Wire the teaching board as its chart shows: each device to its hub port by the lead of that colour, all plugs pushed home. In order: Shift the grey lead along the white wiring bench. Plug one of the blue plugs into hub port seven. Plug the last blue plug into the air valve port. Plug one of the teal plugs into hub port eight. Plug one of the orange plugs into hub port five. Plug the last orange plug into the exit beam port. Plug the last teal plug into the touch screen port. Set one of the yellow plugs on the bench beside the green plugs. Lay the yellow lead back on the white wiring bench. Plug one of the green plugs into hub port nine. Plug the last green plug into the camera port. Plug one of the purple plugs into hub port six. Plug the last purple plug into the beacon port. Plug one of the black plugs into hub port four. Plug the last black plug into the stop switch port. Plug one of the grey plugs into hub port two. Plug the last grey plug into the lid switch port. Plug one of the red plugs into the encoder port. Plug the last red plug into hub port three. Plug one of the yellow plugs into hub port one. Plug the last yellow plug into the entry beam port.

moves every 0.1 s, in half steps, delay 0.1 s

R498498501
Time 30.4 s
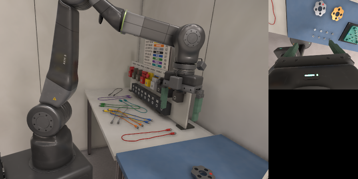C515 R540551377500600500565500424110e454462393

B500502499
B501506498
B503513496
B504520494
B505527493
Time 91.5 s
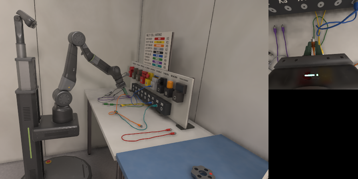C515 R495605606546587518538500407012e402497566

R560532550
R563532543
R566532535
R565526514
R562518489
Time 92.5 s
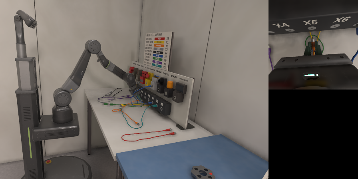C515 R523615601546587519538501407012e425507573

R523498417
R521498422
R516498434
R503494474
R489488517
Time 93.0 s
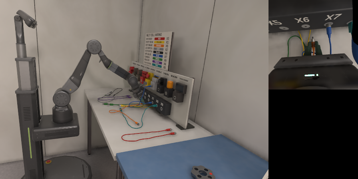C515 R529615581546587519538501407012e429507564

R480482554
R475480572
R476480574
R480482565
R487486551
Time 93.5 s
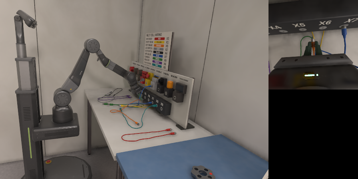C515 R523610598546587519538500407012e423505570

R495492537
R497496518
hold
hold
hold
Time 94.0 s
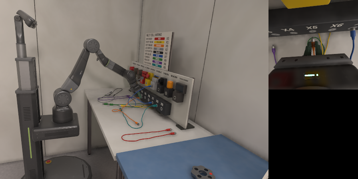C515 R523609603546587519538500407012e423506572

hold
hold
R510498502
R521500506500502500500
R522500508
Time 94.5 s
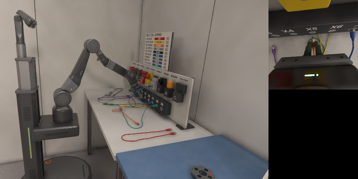C515 R525609604546587519537500407012e424507573

R519498507
R515496506
R515500506
R519500507
R521500508
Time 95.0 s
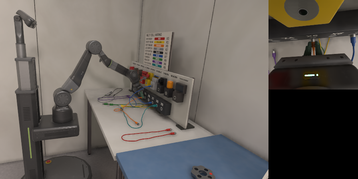C515 R528609605545587518537500407012e427508574

R519500507
hold
R506500502
R500500500
R498500499
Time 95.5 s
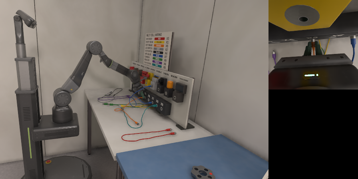C515 R529609606545587518537500407012e428509574

hold
hold
R498498499500500500518
hold
hold
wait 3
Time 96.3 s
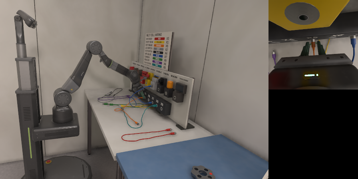C515 R529609606546587518537500407030e427509574

hold
hold
R484474492
R466446483
R450418468501508498500
R445406454500520500500
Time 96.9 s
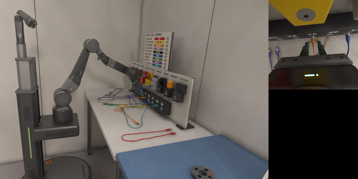C515 R523599602547587518535500406030e418503569

R449408432500530500500
R457420409500538500500
R472442387500546500500
R484464372500550500500
R494486368497554501500
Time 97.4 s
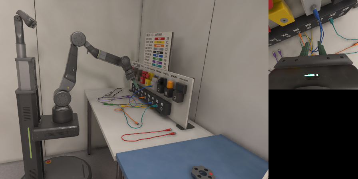C515 R513580576550586500498501400030e400495558

R498502367497556501500
R502516368500558500500
R503522367498558499500
R502532368498558499500
R503540371498556499500
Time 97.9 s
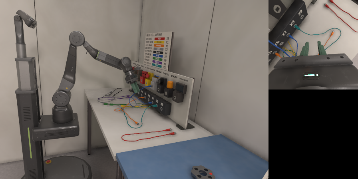C515 R514583544544587476452500412030e403495554

R504552375498552499500
R504564382498550499500
R502578398500544500500
R500584419500536500500
R498578448497526501500
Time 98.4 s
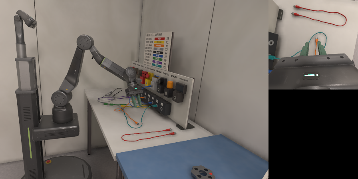C515 R515600513529587460418501442030e418500549

R498564476498516499500
R498536493
R497510497500502500500
hold
hold
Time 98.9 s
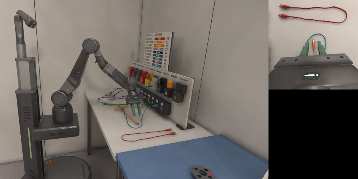C515 R515611508525586456413500451030e429505547

R499520502
R499542502
R499550502
R500548500
R498538499
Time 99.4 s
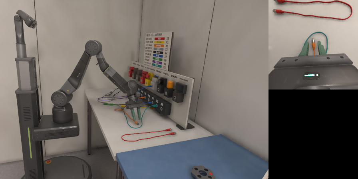C515 R515622508524586456413500451030e435509546

R497524501500500500470
R497510501
hold
hold
hold
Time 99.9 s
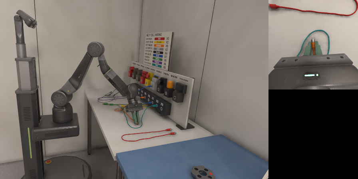C515 R515625508524586456413500451012e437511546

hold
R496468505
R489438513500498500500
R472416530500492500500
R456408550500484500500
R443406566500478500500
